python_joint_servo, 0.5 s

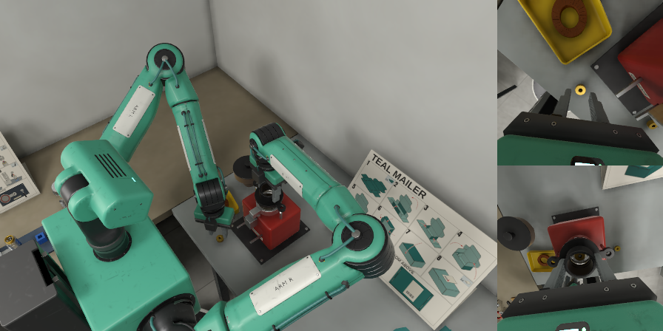R joints 114 16 -100 103 -67 83 84, 488 24 205, -1 -1 -100, 0 -100 1, 55. L joints 121 20 -128 139 91 -52 147, 337 89 46, 1 -1 -100, 61 -79 1, 36. Torso joints 590. Base. Camera 62 -536 1142, 36 55 -76, 80 -59 -5
right.servo_j([1.995, 0.274, -1.741, 1.799, -1.177, 1.444, 1.460])
right.gripper.move(0.055)
left.servo_j([2.108, 0.351, -2.232, 2.423, 1.586, -0.901, 2.559])
left.gripper.move(0.036)
torso.move(0.590)
base.move(0.000, 0.000, 0.000)

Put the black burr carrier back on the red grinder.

right.servo_j([1.993, 0.272, -1.742, 1.800, -1.180, 1.440, 1.464])
right.gripper.move(0.045)
left.servo_j([2.101, 0.348, -2.236, 2.421, 1.573, -0.900, 2.565])
